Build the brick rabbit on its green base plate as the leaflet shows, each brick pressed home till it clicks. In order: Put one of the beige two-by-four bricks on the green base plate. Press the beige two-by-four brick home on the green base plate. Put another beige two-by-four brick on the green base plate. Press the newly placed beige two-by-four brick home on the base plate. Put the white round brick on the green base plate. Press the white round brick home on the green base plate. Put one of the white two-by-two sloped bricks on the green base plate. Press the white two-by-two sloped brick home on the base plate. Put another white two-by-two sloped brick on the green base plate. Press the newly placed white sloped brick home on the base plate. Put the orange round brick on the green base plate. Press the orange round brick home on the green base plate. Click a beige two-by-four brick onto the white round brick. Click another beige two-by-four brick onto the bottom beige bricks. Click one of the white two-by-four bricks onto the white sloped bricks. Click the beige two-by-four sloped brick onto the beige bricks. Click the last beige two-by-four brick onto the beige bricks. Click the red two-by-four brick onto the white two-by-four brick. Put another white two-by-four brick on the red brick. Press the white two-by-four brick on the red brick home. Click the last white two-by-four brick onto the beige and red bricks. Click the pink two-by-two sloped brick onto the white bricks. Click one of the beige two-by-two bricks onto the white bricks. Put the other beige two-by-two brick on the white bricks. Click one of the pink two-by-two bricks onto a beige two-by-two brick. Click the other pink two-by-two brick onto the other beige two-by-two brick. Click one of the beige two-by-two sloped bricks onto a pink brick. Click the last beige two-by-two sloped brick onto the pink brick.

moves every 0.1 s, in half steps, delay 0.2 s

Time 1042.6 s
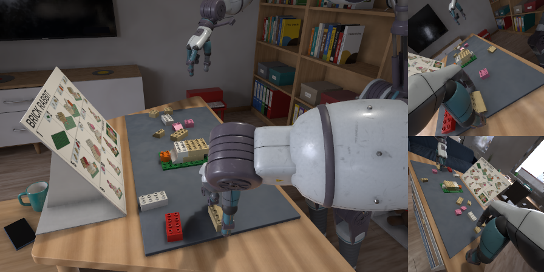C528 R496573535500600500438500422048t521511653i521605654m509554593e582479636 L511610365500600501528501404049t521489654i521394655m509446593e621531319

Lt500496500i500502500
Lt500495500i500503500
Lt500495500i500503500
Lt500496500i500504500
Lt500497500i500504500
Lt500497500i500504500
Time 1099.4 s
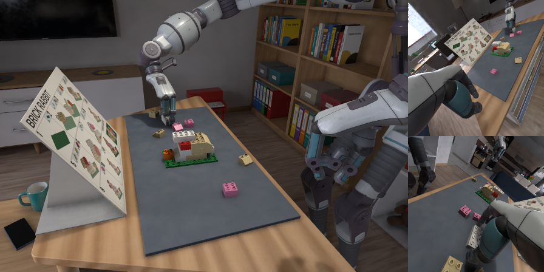C528 R466610497500600499542499409043t521514653i521602654m509554592e525511588 L561573353500600500598500478004t522460653i524425655m509446593e687484307

Rt500504500i500495500
Rt501505500i501495500
Rt501517498i502484498m500500497
Rt502528495i504473495m500499496
Rt502530494i504471494
Rt502531494i504469494m500500496
Rt503531494m500500496
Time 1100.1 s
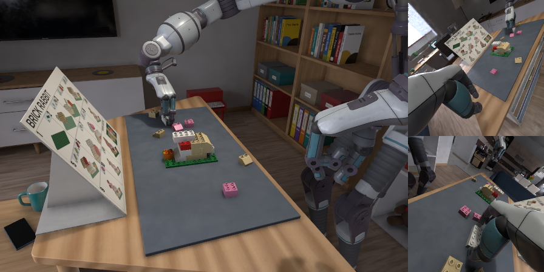C528 R466610497500600499542499409036t521519653i522597654m509554589e525511588 L561573353500600500598500478004t522460653i524425655m509446593e687484307

Rm500500496
Rm500500496
hold
Rm500500496
R500492500
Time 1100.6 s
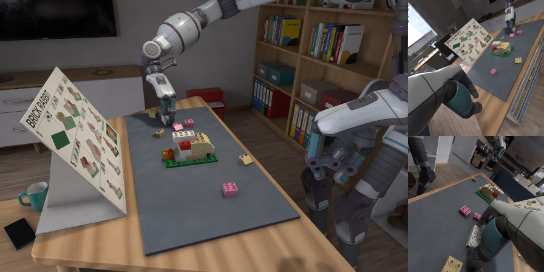C528 R466610497500600499542499409036t521519653i521596654m509554584e525511588 L561573353500600500598500478004t522460653i524425655m509446593e687484307

R501476498e499482506
R504462489500502500500m500502498
R511456472
R522458448501504498500
R530462425500506500500e488484489
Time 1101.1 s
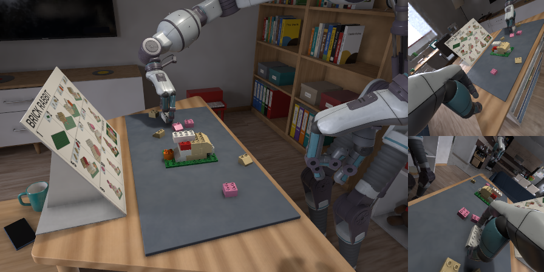C528 R467605496500600499541499409036t521519653i521596654m509555579e525507589 L561573353500600500598500478004t522460653i524425655m509446593e687484307

R536464410500506500500e484486480
R539466405500506500500e481488473
R538464402498508499500e478490470
R540466403498508499500e477490467
R540464403498508499500e475488463
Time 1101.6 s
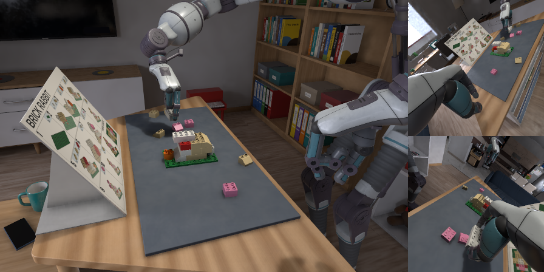C528 R474596478500600499538499407037t521519653i521596654m509556579e522505586 L561572353500600500598500478004t522460653i524425655m509446593e687484307

R540462403500506500500e473486458
R540468403500506500500e473488453
R540470403497508501500e474488449
R537478409497508501500
R534492418498506499500
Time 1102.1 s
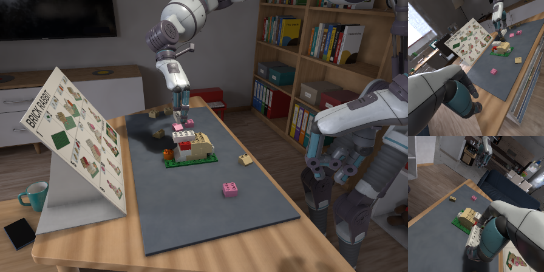C528 R484587454501600500532500405037t521519653i521596654m509556579e515501575 L561573353500600500598500478004t522460653i524425655m509446593e687484307

R527506435500504500500
R519518453
R513522473499502502500
R504520489e497504489
R501510498
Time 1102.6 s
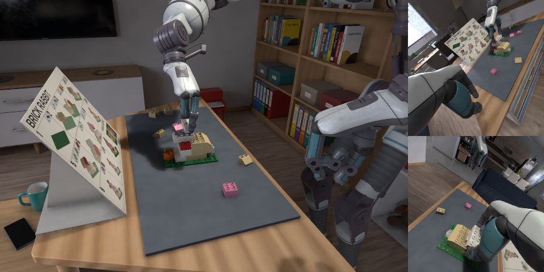C528 R491586435501600500527499404037t521519653i521596654m509556579e510502563 L561573353500600500598500478004t522460653i524425655m509446593e687484307

R499506502
hold
hold
R495504504499498497500
R494502506
R496502503500500500500
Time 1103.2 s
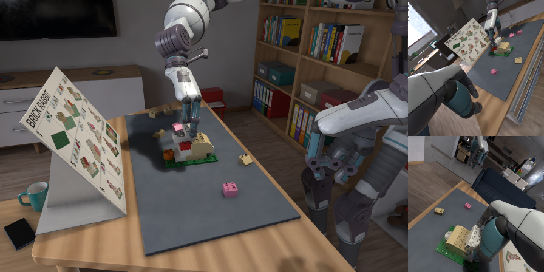C528 R492588433500600499526499403037t521519653i521596654m509556579e509502562 L561573353500600500598500478004t522460653i524425655m509446593e687484307

R501502498500504500500
R502502501500502500500
R502502505500498500500
R499502502500498500500
R497502498500502500500
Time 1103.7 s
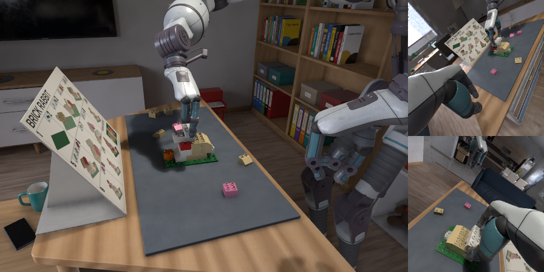C528 R491588433501600499526498403037t521519653i521596654m509556579e510502562 L561573353500600500598500478004t522460653i524425655m509446593e687484307

R499502497500500500500
R504502500
R502502501
R500504500
R497508501
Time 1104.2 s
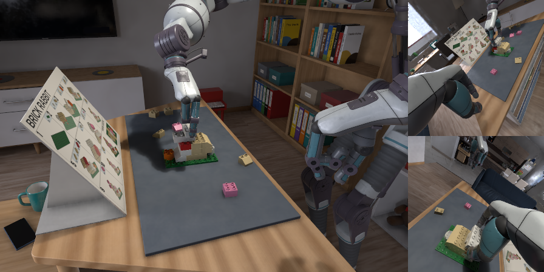C528 R492588433501600498527498404037t521519653i521596654m509556579e510503562 L561573353500600500598500478004t522460653i524425655m509446593e687484307

R497512501
R498516499
R500518500
hold
hold
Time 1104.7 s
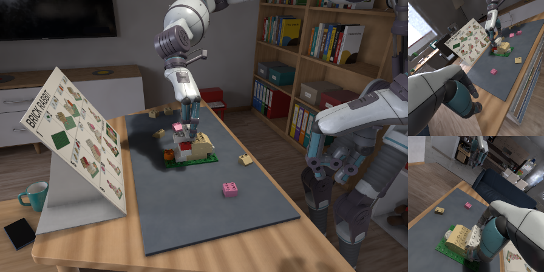C528 R492589433501600498527498404037t521519653i521596654m509556579e510503562 L561573353500600500598500478004t522460653i524425655m509446593e687484307

R499518502
R497522501
R497522501
hold
R499522502
R502520501
R500512500
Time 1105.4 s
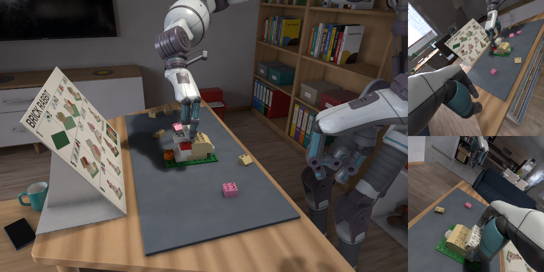C528 R491590433500600498527498404037t522519653i521596654m509556579e510504562 L561572353500600500598500478004t522460653i524425655m509446593e687484307

R499504502t501524496i503477496
R497504501t501508499i501492499e498494499
Rt500499500i501500500
Ri500501500
R500504500
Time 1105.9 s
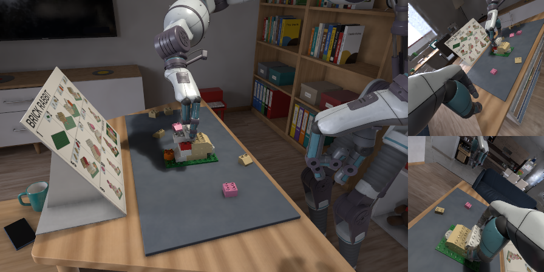C528 R491589433501600499527498404038t522518653i521597654m509556579e510503562 L561573353500600500598500478004t522460653i524425655m509446593e687484307

R500502500t500499500
Rt500497500i500502500
Rt500494500i500506500m500499504
Rt500494500i500508500m500500507
Rt500497500i500504500m500500507
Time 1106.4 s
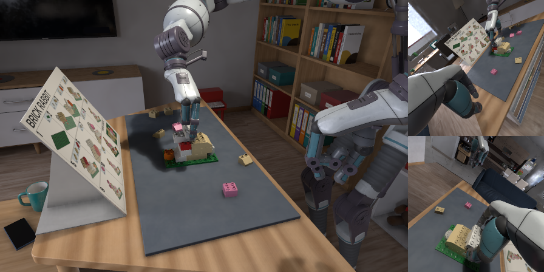C528 R491590433501600498527498404042t522515653i521600654m509556579e510503562 L561572353500600500598500478004t522460653i524425655m509446593e687484307

Rm500500508
Rm500500507
Rm500499506
hold
hold
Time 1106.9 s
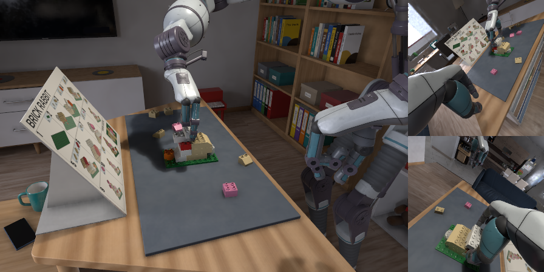C528 R491590433501600498527498404049t522511653i521605654m509555592e510503562 L561573353500600500598500478004t522460653i524425655m509446593e687484307

R500484500t500504500i500496500
R500468504t500508500i500492500
R498456520500502500500t500511500i500490500
R497460542t500511500i501489500
R494474572t500502500i501497500e525482566
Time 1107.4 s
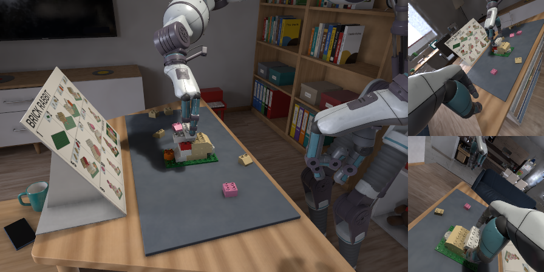C528 R491586434501600499526498404040t522516653i521599654m509554593e510501563 L561573353500600500598500478004t522460653i524425655m509446593e687484307

R491494598498502499500t501511499i502488499m500500497e535488581
R492514610t500499500i500498500m499500500e543496588
R492526610t500502500i500499500m500500501e545508580
R492540605501502498500t500504500i500495500m500500501e545510571
R490550600t501515497i502485497m500500497e545512564
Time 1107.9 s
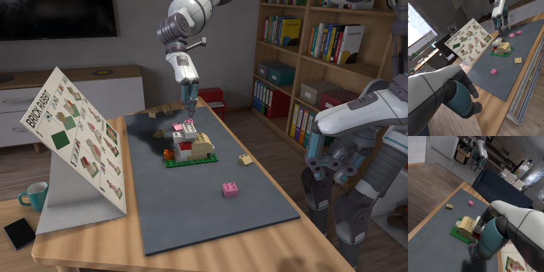C528 R490583455500600497525497403025t522526653i523588654m508554592e517498579 L561573353500600500598500478004t522460653i524425655m509446593e687484307

R492556596500502500500t499500500i500501500m500501500e541512557
R491554594500502500500t499495501i499507501m500500501e540512552
R493546583e534508542
R493538570500502500500m500500501
R497534551
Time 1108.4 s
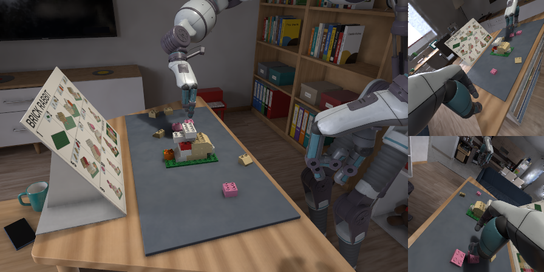C528 R488596482501600497523497403024t521527653i522589655m509554592e530501598 L561572353500600500598500478004t522460653i524425655m509446593e687484307

R497528535
R498514515
hold
R500500500
hold
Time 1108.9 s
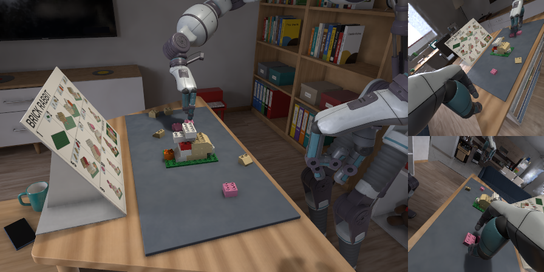C528 R487601489501600497522497403025t521526653i522589655m509554593e533503601 L561573353500600500598500478004t522460653i524425655m509446593e687484307

hold
R503512499
R505526496
R505538496
R501538498
R502530501
R500518500
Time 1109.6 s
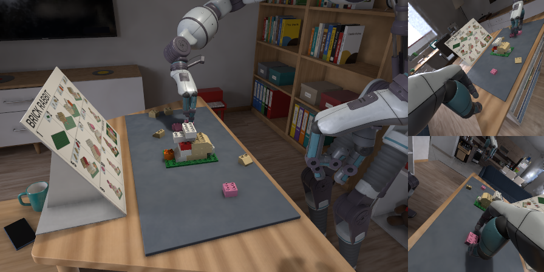C528 R488606489501600497522497403025t521526653i522589655m509554593e533505600 L561573353500600500598500478004t522460653i524425655m509446593e687484307

L500500500
hold
hold
Rt500505500i500497500
Rt500507500i500495500
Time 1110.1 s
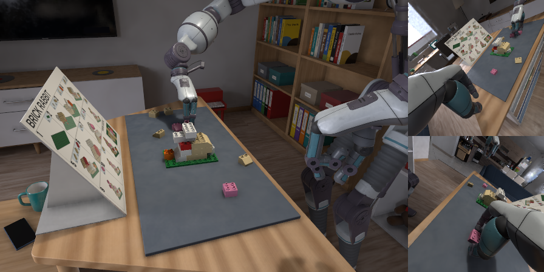C528 R488610489501600497522497403025t521526653i522589655m509554593e532507599 L561573353500600500598500478004t522460653i524425655m509446593e687484307

hold
Rt500505500i500495500
Rt500504500i500495500
Rt500504500i500495500
Rt500503499
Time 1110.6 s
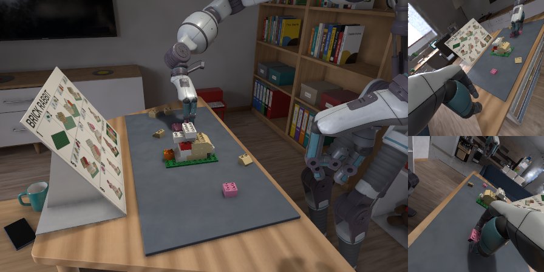C528 R488610489501600497522497403015t521534654i523583655m509554593e532507599 L561573353500600500598500478004t522460653i524425655m509446593e687484307

Rt501510497i502490497m500500497
Rt502517495i503483495m500499496
Rt502518495i503482495
Rt502519495m500500496
Rm500500496
Ri502482495m500500496
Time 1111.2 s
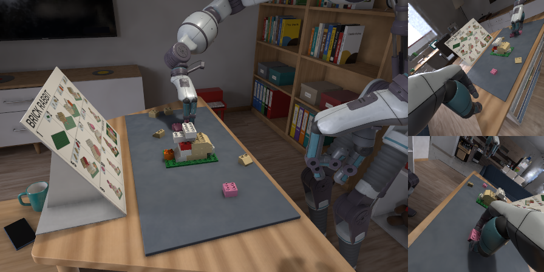C528 R488610489501600497522497403012t521535653i523581655m509554589e532507599 L561573353500600500598500478004t522460653i524425655m509446593e687484307

Rm500500496
hold
Rm500500496
R502490501
R502482501m500501497e500486504
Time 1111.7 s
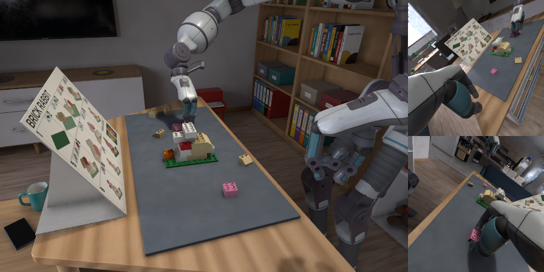C528 R488610489501600497522497403012t521535653i523581655m509554583e532507599 L561573353500600500598500478004t522460653i524425655m509446593e687484307

R507482508500502500500
R512492511
R511504513500502500500
R507514508
R503516504
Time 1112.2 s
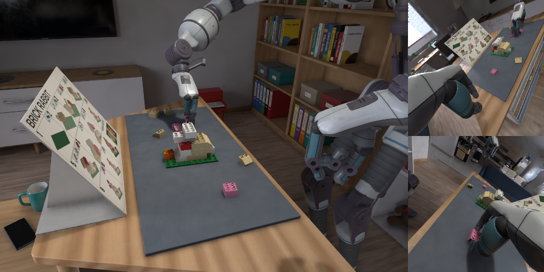C528 R490607491501600497521497402013t521535653i523581655m509555579e534505602 L561573353500600500598500478004t522460653i524425655m509446593e687484307

R500512500t502514496i502486496m500501499
R500506500t501505499i501495499m500500499
Rt500499500i500501500m500499500
Rm500499501
R500500500t500499500i500501500
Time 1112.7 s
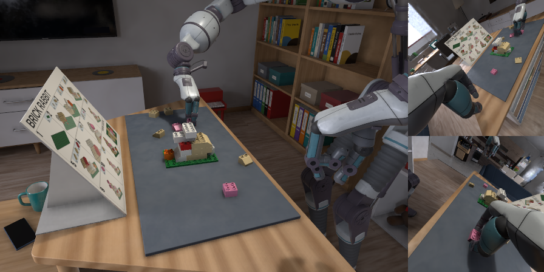C528 R490610491501600497521497402013t521535653i523582655m509556579e534506602 L561573353500600500598500478004t522460653i524425655m509446593e687484307

hold
Rt500497500i499502500
Rt500494500i499506500m500500504
Rt500494500m500500507
Ri499503500m500500507
Rt500499500m500500507
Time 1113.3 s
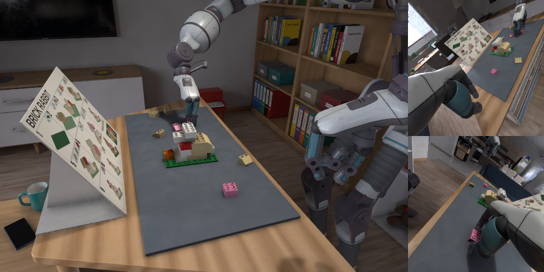C528 R490610491501600497521497402021t521529653i522587655m509554582e534506602 L561573353500600500598500478004t522460653i524425655m509446593e687484307

Rm500500503
Ri500499500m500500503
Rm500500503
hold
Rm500500502
hold
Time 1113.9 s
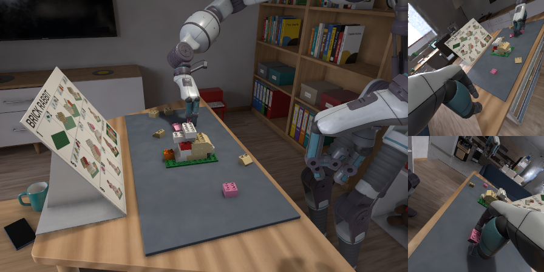C528 R490610491501600497521497402024t521527653i522589655m509554591e534506601 L561573353500600500598500478004t522460653i524425655m509446593e687484307

hold
R500484500
R498468499500498500500
R495462497500484500500
R492472493500468500500t500499500i500501500e479496477
R488482489501448498500e463504456
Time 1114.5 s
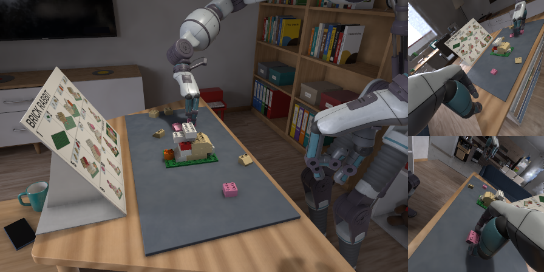C528 R490605491500600497525497403024t521527653i522589655m509554592e534504602 L561573353500600500598500478004t522460653i524425655m509446593e687484307

R484492487501436498500e453512437
R484498484501428498500e448518425
R482496483500424500500e445514417
R484498484501424498500e447512414
R484498484503424499500e449508407
